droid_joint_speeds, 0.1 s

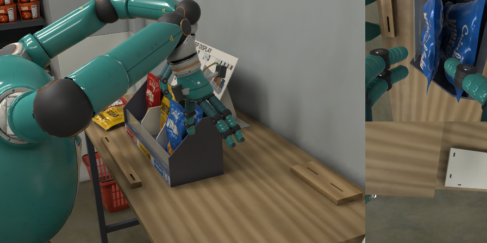R joints 89 109 -55 120 101 -94 114, 379 -419 257, 24 -14 -96, 17 -97 19, 126, tips 0 -86 139, 12 85 140, -12 85 140. L joints 123 33 -92 71 -53 94 60, 457 1 219, -19 3 -98, 98 -1 -19, 38, tips 0 29 146, 12 -27 147, -12 -27 146. Torso joints 473. Base. Camera 0 -1310 672, 31 88 -36, 93 -36 -7

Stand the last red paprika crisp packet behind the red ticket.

[0.00, 0.00, 0.00, 0.00, 0.00, 0.00, 0.00, 0.00, 0.000, 0.000, 0.000, 0.000, 0.000, 0.000, 0.000, 0.000, 0.000, 0.07, -0.01, 0.03, -0.09, 0.04, 0.11, -0.03, 0.35, 0.000, 0.084, 0.001, 0.000, -0.077, 0.001, 0.000, -0.077, 0.001, 0.000, 0.000, 0.000, 0.00]
